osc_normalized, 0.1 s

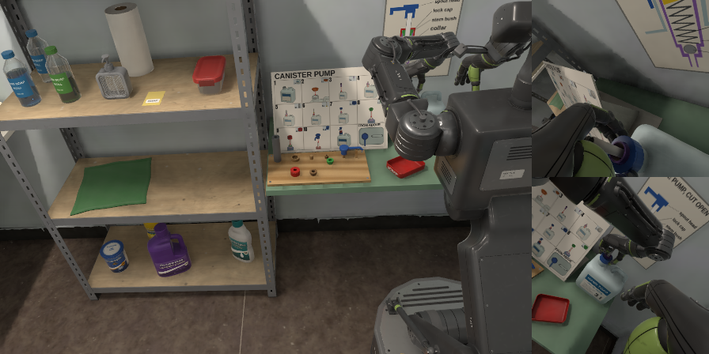R 281 2 1078, 0 0 -100, 100 0 0, 96, tips 15 -12 123, 21 106 124, 4 106 125, -13 107 122, -28 104 102. L 571 64 923, 0 0 -100, -55 -84 0, 39, tips 15 -19 124, 24 -74 125, 6 -73 125, -10 -40 64, -21 -40 58. Base. Camera -793 560 1742, 76 3 -65, -4 -100 -9

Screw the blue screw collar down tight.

[0.000, 0.000, 0.000, 0.000, 0.000, 0.000, -1.00, 0.000, 0.000, 0.000, 0.000, 0.000, 0.000, 0.000, 0.000, 0.000, 0.000, 0.000, 0.000, 0.000, 0.000, 0.000, -0.003, -0.002, 0.003, 0.000, 0.002, -0.259, 0.50, 0.000, 0.000, 0.000, 0.000, 0.000, 0.000, -0.002, 0.013, -0.003, 0.000, 0.000, -0.010, 0.000, 0.000, 0.000, 0.000, 0.000, 0.000]
